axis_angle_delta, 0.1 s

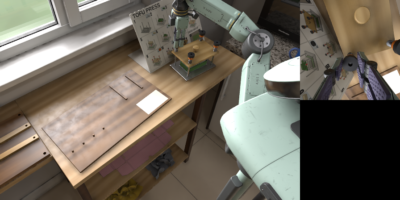R 787 -36 160, 0 0 -100, -99 16 0, 29. Base. Camera -40 484 864, 59 -27 -76, -41 -91 1

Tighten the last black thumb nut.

position: 0.0 0.1 0.0; rotation: 0.05 -0.02 -1.00 0.5; gripper: 3.9
base: 0.0 0.0 0.0
